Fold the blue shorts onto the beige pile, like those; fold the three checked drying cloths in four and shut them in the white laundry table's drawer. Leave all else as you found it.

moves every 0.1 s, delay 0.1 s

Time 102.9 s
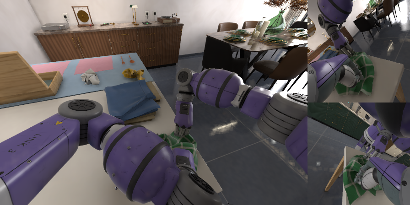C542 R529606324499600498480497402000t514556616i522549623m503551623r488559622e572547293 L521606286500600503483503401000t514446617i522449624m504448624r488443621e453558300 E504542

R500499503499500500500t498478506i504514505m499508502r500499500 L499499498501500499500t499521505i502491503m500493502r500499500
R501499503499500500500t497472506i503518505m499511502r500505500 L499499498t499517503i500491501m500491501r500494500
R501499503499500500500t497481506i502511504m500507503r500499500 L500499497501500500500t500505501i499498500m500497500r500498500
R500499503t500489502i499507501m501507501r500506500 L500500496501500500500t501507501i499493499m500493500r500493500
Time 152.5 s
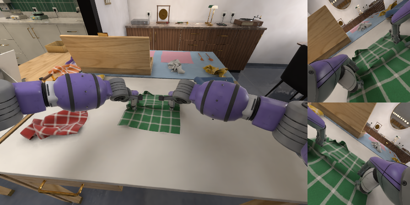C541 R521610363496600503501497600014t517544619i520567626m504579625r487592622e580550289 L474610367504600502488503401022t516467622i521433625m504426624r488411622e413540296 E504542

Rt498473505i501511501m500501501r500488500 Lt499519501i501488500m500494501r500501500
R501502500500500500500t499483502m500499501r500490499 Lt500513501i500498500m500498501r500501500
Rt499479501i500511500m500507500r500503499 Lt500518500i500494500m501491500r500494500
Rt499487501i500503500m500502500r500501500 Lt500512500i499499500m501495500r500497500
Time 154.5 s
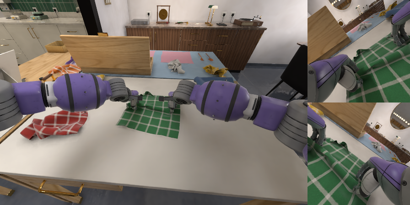C541 R521610363496600503501497600026t515527624i521567625m504569625r487568622e580549289 L474610367504600503488503401004t517455619i520440623m504433623r488434622e413540296 E504542

Rt500503500i500496500m500496500 Lt502483492i500514495m500506499r500503500
Rt500503500i500495500m500496500r500495500 Lt503482491i500515495m500507499r500503500
Rt500504500m500496500 L500501501501499500500i499516494r500503500
Ri500495500m500496500r500495500 Lt502481490i499518494m500508498r500503500
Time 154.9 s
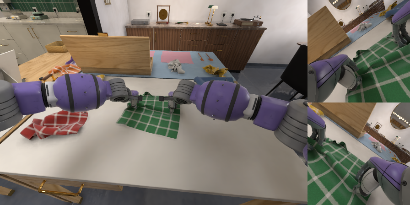C541 R521610363496600503501497600018t515529624i521561625m504563625r487562622e580549289 L474610367504600503488503401000t517452619i521438624m504437623r488437622e413540296 E504542

Rt500504500m500496500 L500502500500500500500r500503500
Rt500505500i500495500m500496500r500495500 Li499519493
Ri500495500m500496500r500495500 Lt503479489i499520492m501508497r500502500
R500504501501500500500t500505500i500495500m500495500r500495500
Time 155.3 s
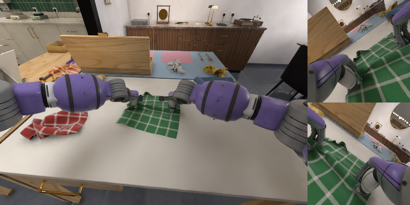C541 R521610363496600503501497600012t515532624i521557625m504559625r487558622e580549289 L474610367504600504488504401000t517452619i521439625m504438624r488440622e412541296 E504542

Rt500505500i500495500m500495500r500495500 L499502500m501508497
Rt500506500i500495500m500495500r500495500 Lm500509497r500501500
R501503500t500506500i500494499m500495500r500494500 L500501500
Rt500502499m500495500
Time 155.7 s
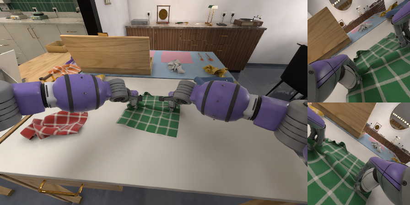C541 R521610363496600504501496600002t515536625i521552626m504554625r487551622e580549289 L474610367504600504488504401000t517452619i521438625m504438624r488441622e412541296 E504542

Rm500494499 Lt503478488i499521492
Rt500512497i499494498m500497498
Rt502526490i498487494m500495496 Lr500501500
Rt504538482i497480490m501492494 Li499522491
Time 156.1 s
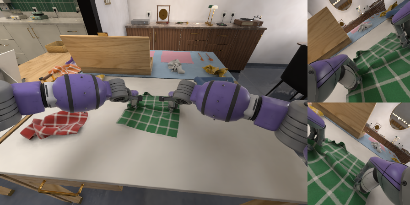C541 R521609363496600504501496600000t516535625i522550625m504550626r487547622e580549289 L474610366504600504488504401000t517452620i521438625m504438624r488442622e412540295 E504542

Rt505540478i497477488m501491494 Lm501509496
Rt505539479
hold
Rm499491495
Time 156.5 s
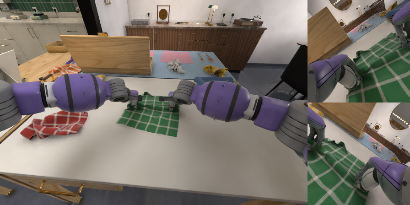C541 R521610363496600504501496600000t516539625i522551626m506550624r487547622e580549289 L474610366504600504488504401000t517452620i521438625m504438624r488443622e412540295 E504542

hold
R500502500
R500499500i497476488m500491495
R500496500499500500500t503533483i497480490m500493496r500501500
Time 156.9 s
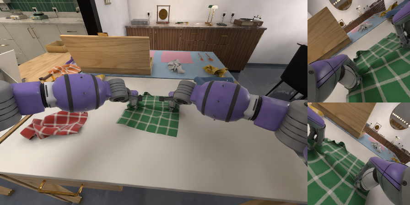C541 R521610363496600504501496600000t516540624i522551626m504549624r487547622e580549289 L474610366504600504488504401000t517452620i521438625m504438624r488443622e412540295 E504542

R500492501t501520493i498489495m500498499r500503500
R500491501499500500500t500500499i499503499m500507501r500507499
R500493501t499497500i500506500m501506501r500507500
R500497500499500500500t500495500i500504499m501509502r500509500
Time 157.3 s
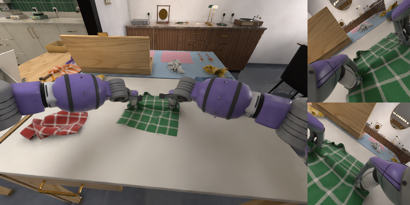C541 R521607363496600503501497600000t515541624i521555626m504552624r487551621e580548289 L474610366504600504488504401000t517452620i521438625m504438624r488443622e412540295 E504542

Rt500494500i500504499r500504501
R500499500t500494500i500505499m500507500r500507500
Rt500497500i500503500m499502500r500503500
Rt500495501i500505501m499505500r500507500
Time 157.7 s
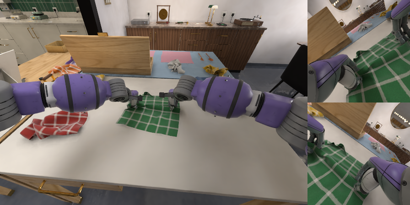C541 R521606363496600502501498600011t515534624i521560625m504560625r487559622e580547289 L474610366504600504488504401000t517452620i521438625m504438624r488443622e412540295 E504542

R500500501499500500500t500498500i500502500m500501500r500503500
Rt500493500i500506500m500507500r500507500
Rt500498500i500502500m500502500r500502500
R500500500t500495500i500505500m500505500r500505500
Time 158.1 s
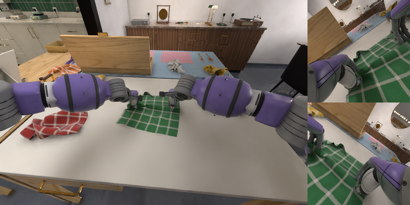C541 R521606363496600501501499600020t515529624i521565625m504565625r487565622e580547289 L474610366504600504488504401000t517452620i521438625m504438624r488443622e412540295 E504542

Rt500499500i500501500m500501500r500501500
Rt500494500i500506500m500506500r500506500
R500500500t500498500i500502500m500502500r500502500
Rt500494500i500505500m500505500r500505500
R500499500t500499500i500501500m500501500r500501500
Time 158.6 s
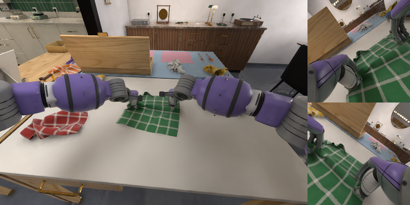C541 R521606363496600501501499600030t515525624i521570625m504570626r487570622e580547289 L474610366504600504488504401000t517452620i521438625m504438624r488443622e412540295 E504542

Rt500494500i500506500m500506500r500506500
Rt500499500i500502500m500502500r500502500
Rt500494500i500505500m500505500r500505500
Rt500490500i500509500m500509500r500509500
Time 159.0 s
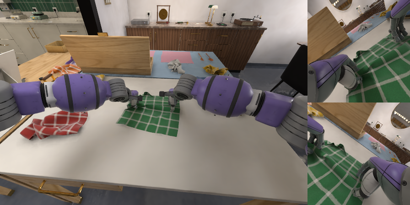C541 R521605363496600501501499600038t515521624i521574625m504574626r487574622e580547289 L474610366504600504488504401000t517452620i521438625m504438624r488443622e412540295 E504542

R500500500499500500500
hold
hold
hold
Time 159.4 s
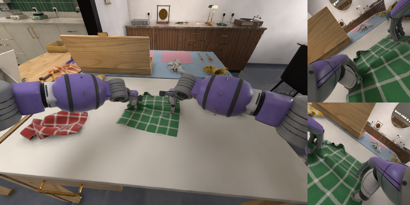C541 R521605363496600500501500600056t514512624i521582625m504582626r487583622e580547289 L474610366504600504488504401000t517452620i521438625m504438624r488443622e412540295 E504542

hold
hold
Rt501497500i500503500m500503500r501503500
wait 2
Rm500500499
Rt500497500i500503500m500502500r500503500
hold
Ri500502500
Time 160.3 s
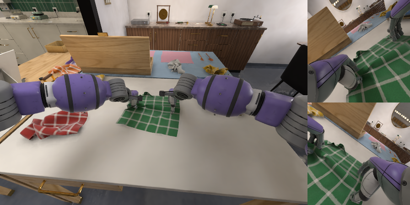C541 R521605363496600500501500600063t515508624i521586625m504585625r488587622e580547289 L474610366504600504488504401000t517452620i521438625m504438624r488443622e412540295 E504542

hold
Rt500497500i500503500m500503500r500503500
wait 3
Rt500497500i500503500m500503500r500503500
hold
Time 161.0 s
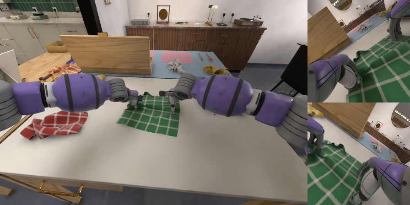C541 R521605363496600500501500600072t515503624i521591625m504590626r488591622e580547289 L474610366504600504488504401000t517452620i521438625m504438624r488443622e412540295 E504542

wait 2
Rt500497500i500502500m500503500r500502500
hold
Ri500502500
Rt500499500r500501500
Rt500497500i500503500m500503500r500503500
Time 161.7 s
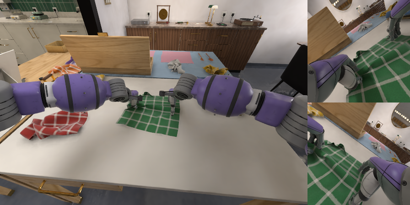C541 R521605363496600500501500600084t515497624i521596625m503596626r488596622e580547289 L474610366504600504488504401000t517452620i521438625m504438624r488443622e412540295 E504542

hold
hold
Rt500499500i500501500m501502500r500502500
Rt500497500i500503500m501503500r500503500
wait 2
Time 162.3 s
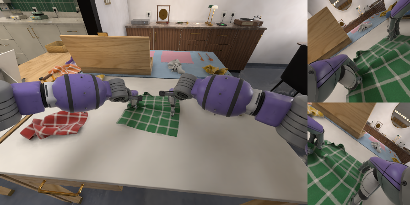C541 R521605363496600500501500600092t515493624i521600625m504600626r488600622e580547289 L474610366504600504488504401000t517452620i521438625m504438624r488443622e412540295 E504542

Rt500499500i500501500m500502500r500502500
Rt500498500i500502500m500503500r500503500
Rt500499500m500502500r500502500
Rt500497499i500503499m500504500r500504500
hold
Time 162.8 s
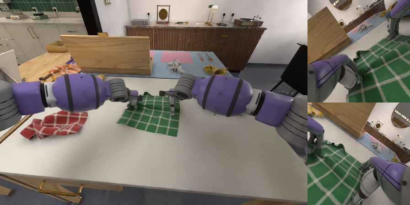C541 R521605363496600500501500600096t515491624i522603625m504603626r488603622e580547289 L474610366504600504488504401000t517452620i521438625m504438624r488443622e412540295 E504542

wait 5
Rt500501500i500502499m500499499r500498500
Rt500499500i500504499m500501500r500501500
Rr500501500
hold
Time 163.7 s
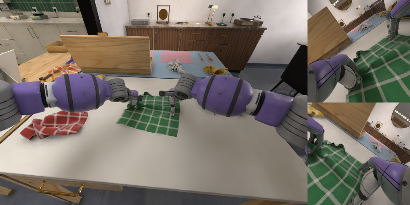C541 R521605363496600500501500600096t515489623i521602625m504606625r487606622e580547289 L474610366504600504488504401000t517452620i521438625m504438624r488443622e412540295 E504542

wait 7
Rt500502501i500499501m500497500r500497500
R500500501500501499500
Rt500504501i500497501
Ri500496501r500497500
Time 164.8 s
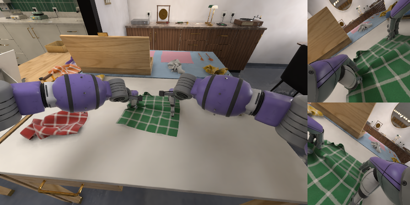C541 R521605363497600500502500600096t515489623i521603625m504604626r488604622e580547290 L474610366504600504488504401000t517452620i521438625m504438624r488443622e412540295 E504542

R500500500t500511503i499492502m500497500r500495500
Rt500504501i500497500m500496500r500496500
R500500500500501500500t500503500i500497499m500496500r500496500
Rm500496500r500497500
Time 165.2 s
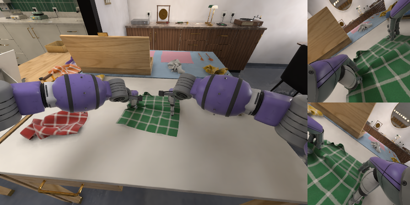C541 R521605363497600500502500600087t515497626i521597626m504601626r488600622e580547290 L474610366504600504488504401000t517452620i521438625m504438624r488443622e412540295 E504542

Rt500501499i500497500m500496500r500496500
Rt500503500i500498500m500496500r500496500
R500500501500501500500t500504500i500496500m500496500r500496500
Rt500504500m500495500r500496500
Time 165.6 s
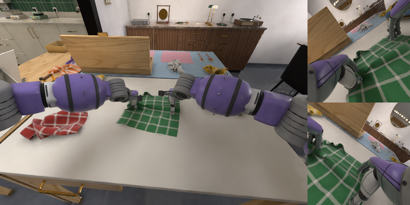C541 R521605363497600500503500600082t515498625i521594626m504596626r488595622e580547290 L474610366504600504488504401000t517452620i521438625m504438624r488443622e412540295 E504542

Rt500504500i500495500m500495500r500496500
R500501500t500503500m500495500r500496500
R500501500500501499500t500503500m500499500r500495500
Rt501516500i500491500m500496499
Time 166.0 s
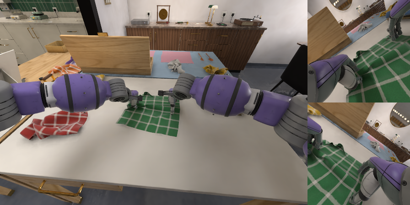C541 R521605363497600501504500600072t515503625i521589625m504590626r488590622e579547290 L474610366504600504488504401000t517452620i521438625m504438624r488443622e412540295 E504542

Rt500503500i500496500m500496500r500497500
Rt500503500i500497500m500495500r500497500
R500500501500501500500t500501499i500498500m500498500r500495500
Rt501515498i500491499m500496499
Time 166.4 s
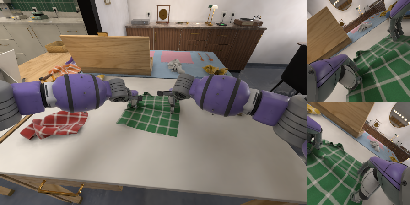C541 R521605363498600501505500600061t515509625i521584625m505586625r488586622e579547290 L474610366504600504488504401000t517452620i521438625m504438624r488443622e412540295 E504542

R500501500t500502500i500496500m499496500r500497500
R500501500t500501500i500498500m499495500r500496500
R500501500500501500500t499498501i500499501m500496501r500495500
R500501501i500498500m500495500
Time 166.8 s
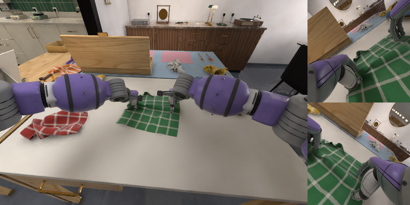C541 R521605363498600501506500600051t515515624i521579625m504582625r488581622e579547290 L474610366504600504488504401000t517452620i521438625m504438624r488443622e412540295 E504542

R500502500t500505500i500497500m500499500r500497500
R500505500t501515497i500491498m500496499r500498500
R500508500t500501500i500499500m500499500
R500509501m500498500
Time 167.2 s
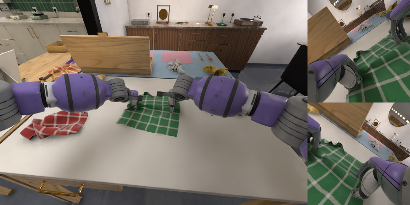C541 R521607363498600501506499600037t516524624i521573625m504578625r488577622e578548290 L474610366504600504488504401000t517452620i521438625m504438624r488443622e412540295 E504542

R500508500
R500506500
R500505500
hold
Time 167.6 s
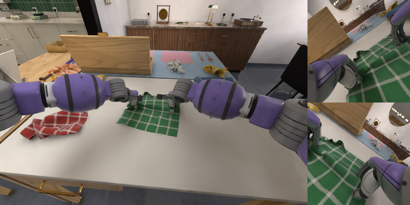C541 R521610363498600501507500600043t515518625i521576625m504577625r488577622e578549290 L474610366504600504488504401000t517452620i521438625m504438624r488443622e412540295 E504542

hold
Rt500502500i500498500m500498500r500497500
Rt500505499i500497500m500499500r500494500
Rt501513498i500493499m500497500
Rt502520496i500490498m500495499r500496500
Rt502519496i500489498m500494499r500497500
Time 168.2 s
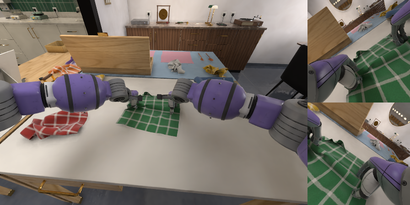C541 R521610364498600501506500600033t515525624i521571625m504575625r488571622e578549290 L474610366504600504488504401000t517452620i521438625m504438624r488443622e412540295 E504542

Rt501515496i500490498m500493499r500496500
Rt500508498m500494499r500495500
Rt500502500i500497500m500496500r500495500
Rt499499501m500497500r500495500
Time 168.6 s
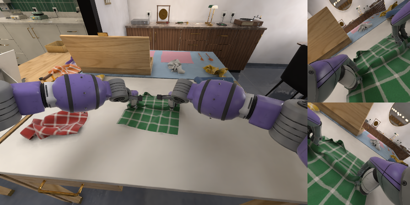C541 R521610363498600501506499600007t517542620i521560623m504568624r488568622e578550290 L474610366504600504488504401000t517452620i521438625m504438624r488443622e412540295 E504542

hold
Rt500501500i500498500m500497500r500496500
R500501500t500503500i500497500m500497500
Rt500506498i500495499m500496500
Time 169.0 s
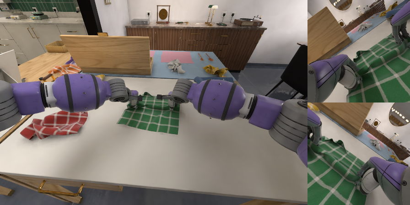C541 R521610363498600501506499600006t516541621i521559623m504565624r488563622e578550290 L474610366504600504488504401000t517452620i521438625m504438624r488443622e412540295 E504542

Rt501515494i499490497m500494499r500498500
Rt502518492i499487496m500493498r500497500
Rt502520491i499486495m500494498
Rt503521489i500484494m501493498r500497500
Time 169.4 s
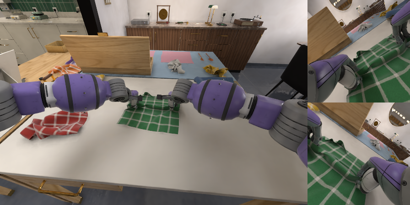C541 R521610363498600501506499600000t516544620i520558624m504559623r488560622e578550290 L474610366504600504488504401000t517452620i521438625m504438624r488443622e412540295 E504542

Rt503523488i499482493m501493498r500497500
Rt503524487i499481492
Rm500493497r500498500
Rt504525486i500480491r500498500
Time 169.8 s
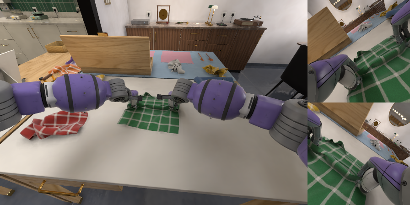C541 R521610364498600501506499600000t515545621i520558624m504557623r488556622e578549290 L474610366504600504488504401000t517452620i521438625m504438624r488443622e412540295 E504542

Rm500493497
hold
hold
R500502500
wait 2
R500497500 L500497501
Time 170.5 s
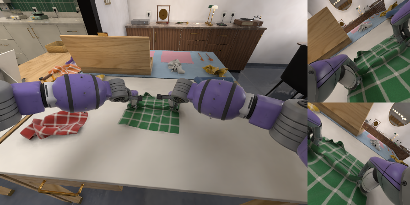C541 R521610363498600501506499600000t514546620i517558624m503556623r488554622e578549290 L474610366504600504488504401000t517452620i521438625m504438624r488443622e412540295 E504542

R500491500 L500491501
R500483501e503488502 L500483501
R500477500501500500500i503479491m501493497 L500476500e497485500
R500472499502499499500 L500471500t502477487
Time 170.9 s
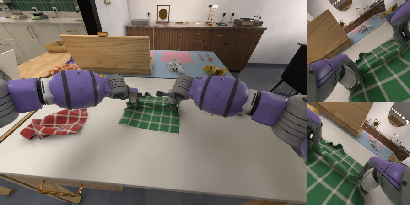C542 R521605363498600501506499600000t514546620i517558624m503556623r488554622e578547290 L474605366504600503488504401000t517452620i521438625m504439624r488443622e412538295 E504542

R500468499502499500500 L500467500501500500500
R501466500502499500500t506525486r500499500 L500466500
R500465499503499500500 L501464500501500500500
R503466498503499500500 L503466499502500500500e498483499
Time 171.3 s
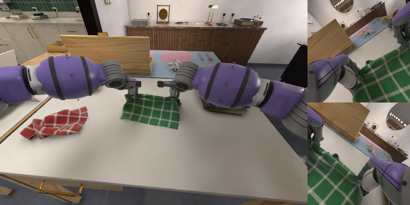C542 R521592363498600504505496600000t514545621i517558625m503556623r488554622e581541290 L474592366504600505488505401000t517452620i521438625m504439624r488443622e410532295 E504542

R506467496504500500500 L506466497503501500500e499481499
R511467495504500500500 L510467495503501500500
R514470493504499500500 L514470493504501499500r500501500
R518473492504499501500e521487488 L518473491505501499500
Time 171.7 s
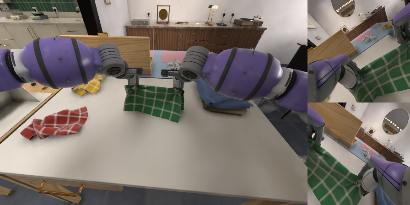C541 R524578362498599510505490599000t514545621i517558625m503556623r488553622e585536288 L477578365504600509487509401000t517452620i521438625m504439624r488443622e409525294 E504542

R521476490505499501500 L521476490505502499500
R525480489505499500500 L525480489505502499500
R528486488504499500500 L529486487504502500500
R531494487503499500500 L531494486503501500500e516494508
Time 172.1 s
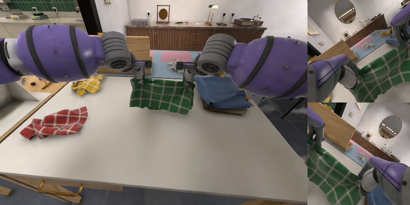C541 R533568358497598517503483598000t514545621i517558625m503556623r488553622e595531282 L486568361506599516485517403000t517452620i521438625m504439624r488444622e411522295 E504542

R532499486503500500500 L531499487503501499500
R532500486502500500500 L531500486503502499500
R532501486502500500500 L532501485502502500500
R532501486502499500500 L532500486502501500500
